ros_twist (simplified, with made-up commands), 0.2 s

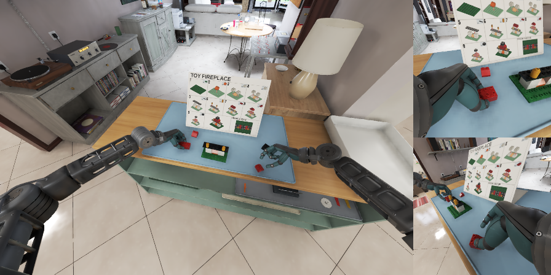R 596 -184 55, -36 59 -73, 85 52 0, 19, tips 15 23 125, 15 71 126, 6 44 74, -10 40 66. L 628 227 23, 0 -52 -85, -100 0 0, 14, tips 15 -27 124, 15 -70 125, 6 -43 74, -10 -40 66. Base. Camera 234 16 617, 61 13 -78, 21 -98 0

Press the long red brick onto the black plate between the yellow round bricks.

right_twist: {linear: {x: 0.000, y: 0.000, z: 0.000}, angular: {x: 0.00, y: 0.00, z: 0.00}}
right_gripper: {position: 0.019}
right_thumb: {thumb_x: 0.000, thumb_y: 0.000, thumb_z: 0.000}
right_index: {index_x: 0.000, index_y: 0.000, index_z: 0.000}
right_middle: {middle_x: 0.000, middle_y: 0.000, middle_z: 0.000}
right_ring: {ring_x: 0.000, ring_y: 0.000, ring_z: 0.000}
left_twist: {linear: {x: 0.000, y: -0.002, z: 0.098}, angular: {x: 0.00, y: 0.00, z: 0.00}}
left_gripper: {position: 0.000}
left_thumb: {thumb_x: 0.011, thumb_y: -0.099, thumb_z: -0.046}
left_index: {index_x: 0.017, index_y: 0.098, index_z: -0.046}
left_middle: {middle_x: 0.000, middle_y: 0.000, middle_z: -0.010}
left_ring: {ring_x: 0.000, ring_y: 0.000, ring_z: -0.005}
cmd_vel: {linear: {x: 0.000, y: 0.000}, angular: {z: 0.00}}
